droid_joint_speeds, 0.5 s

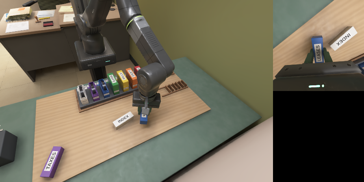R joints -14 59 62 -1 60 42, 684 92 75, 0 -1 -100, -47 -89 1, 31. Torso joints 459. Base. Camera 942 -89 575, -59 31 -75, 42 91 4

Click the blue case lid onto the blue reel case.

[0.06, -0.46, 0.54, -0.07, -0.02, -0.39, 0.81, 0.000, 0.000, 0.000, 0.000]
